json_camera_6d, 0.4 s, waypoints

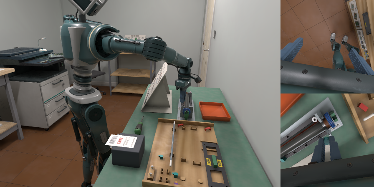R 240 35 1097, 1 94 35, -54 30 -79, 12. L -265 -332 1631, 1 94 35, 62 27 -73, 110. Base. Camera 532, -1 -94 -35
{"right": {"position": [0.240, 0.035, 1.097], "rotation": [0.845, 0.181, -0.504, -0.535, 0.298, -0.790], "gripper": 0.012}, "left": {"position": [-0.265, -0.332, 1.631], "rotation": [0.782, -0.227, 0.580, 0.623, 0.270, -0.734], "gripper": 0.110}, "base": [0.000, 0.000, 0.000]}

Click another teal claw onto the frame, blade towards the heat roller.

{"right": {"position": [0.269, 0.012, 1.192], "rotation": [0.951, 0.099, -0.293, -0.310, 0.336, -0.890], "gripper": 0.000}, "left": {"position": [-0.265, -0.332, 1.632], "rotation": [0.782, -0.227, 0.580, 0.623, 0.270, -0.735], "gripper": 0.110}, "base": [0.000, 0.000, 0.000]}
